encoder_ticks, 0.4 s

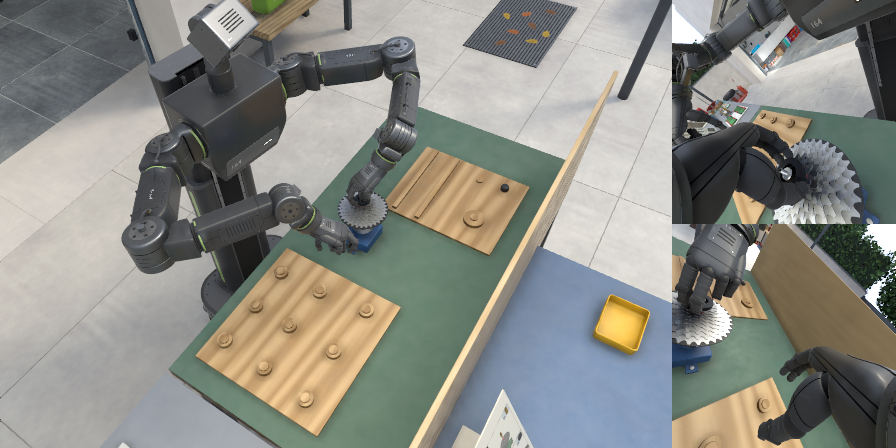R joints 100 47 -91 112 -98 60 -151, 513 -91 212, 0 0 -100, 76 65 0, 60, tips 12 3 105, 20 76 105, 5 76 105, -8 34 55, -18 33 50. L joints 102 48 -101 106 129 -63 -58, 437 97 175, -1 -1 -100, 29 96 -2, 33, tips 19 -16 105, 22 -60 105, 6 -64 106, -9 -36 47, -18 -35 43. Torso joints 716. Base. Camera 1067 -626 1259, -45 44 -78, 74 67 -4
3188,2582,1016,3318,938,2735,325,60,12,3,105,20,76,105,5,76,105,-8,34,55,-18,33,50,3209,2589,900,3251,3516,1329,1384,33,19,-16,105,22,-60,105,6,-64,106,-9,-36,47,-18,-35,43,716,0,0,2048

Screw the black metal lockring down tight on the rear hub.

3189,2583,1016,3321,937,2736,327,59,13,4,105,20,76,105,5,76,105,-8,34,55,-18,33,49,3209,2588,900,3250,3515,1330,1385,52,13,-6,104,21,-71,105,5,-74,105,-9,-35,50,-18,-34,45,716,0,0,2048
